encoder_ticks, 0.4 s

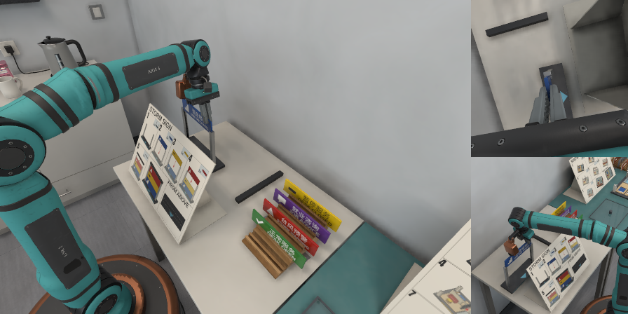R joints -2 0 93 -14 91 -71, 639 -33 232, -7 -24 -97, -96 29 0, 5. Base. Camera 73 -543 716, 62 42 -66, 58 -82 3
2025,2044,3111,1891,3087,1241,5,0,0,2048

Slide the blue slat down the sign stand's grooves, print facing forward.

2017,2049,3187,1875,3017,1270,0,0,0,2048
